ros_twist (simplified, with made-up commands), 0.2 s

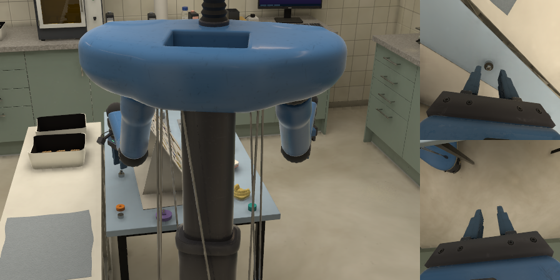R 600 -308 106, 0 0 -100, 94 34 0, 33. L 537 420 57, 0 0 -100, 70 72 0, 39. Base. Camera -1351 -122 1065, 90 9 -42, 10 -100 0

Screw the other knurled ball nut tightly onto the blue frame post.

right_twist: {linear: {x: 0.000, y: 0.000, z: 0.000}, angular: {x: 0.00, y: 0.00, z: 0.00}}
right_gripper: {position: 0.033}
left_twist: {linear: {x: -0.012, y: -0.011, z: -0.072}, angular: {x: -0.04, y: 0.00, z: 0.00}}
left_gripper: {position: 0.039}
cmd_vel: {linear: {x: 0.000, y: 0.000}, angular: {z: 0.00}}
